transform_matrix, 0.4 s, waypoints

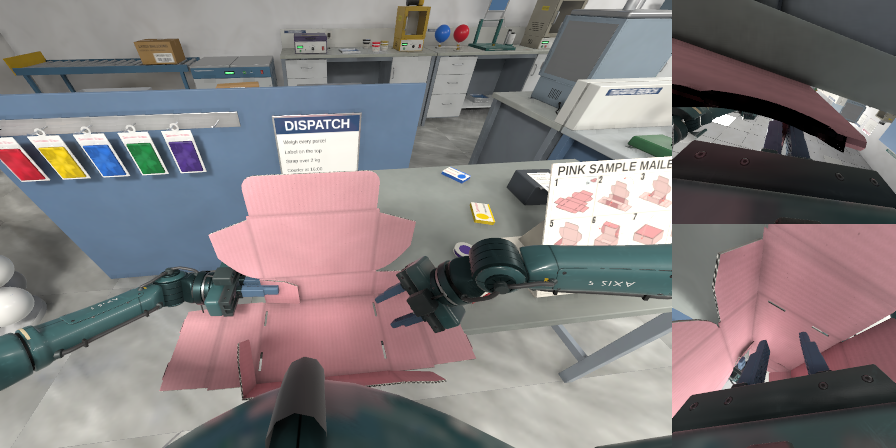R 347 -139 872, 19 55 -81, -75 -46 -49, 42. L 433 91 859, -6 -100 -5, 99 -6 -9, 7. Base. Head -6 42. Camera 112 -9 1317, 74 -8 -67, -11 -99 0
right matrix: 0.637 -0.746 0.194 0.347 -0.701 -0.456 0.548 -0.139 -0.321 -0.485 -0.813 0.872; gripper: 0.042
left matrix: -0.086 0.994 -0.060 0.433 0.052 -0.056 -0.997 0.091 -0.995 -0.089 -0.047 0.859; gripper: 0.007
base: 0.000 0.000 0.000
head: -0.106 0.734

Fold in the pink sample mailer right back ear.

right matrix: 0.367 -0.904 0.221 0.359 -0.684 -0.101 0.723 -0.172 -0.631 -0.416 -0.655 0.868; gripper: 0.000
left matrix: -0.089 0.994 -0.063 0.432 0.063 -0.057 -0.996 0.092 -0.994 -0.092 -0.058 0.854; gripper: 0.004
